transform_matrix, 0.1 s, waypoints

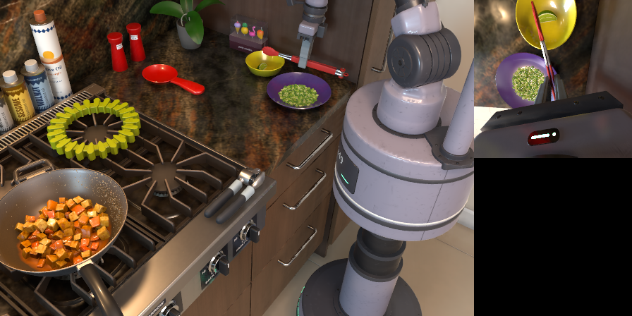R 169 -431 984, 10 2 -99, -52 -85 -7, 11. Camera 555 896 1809, -10 -74 -67, -99 13 0
matrix: 0.847 -0.521 0.103 0.169 -0.525 -0.851 0.016 -0.431 0.079 -0.068 -0.995 0.984; gripper: 0.011

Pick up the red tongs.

matrix: 0.841 -0.539 -0.054 0.178 -0.532 -0.840 0.106 -0.438 -0.102 -0.060 -0.993 1.012; gripper: 0.005
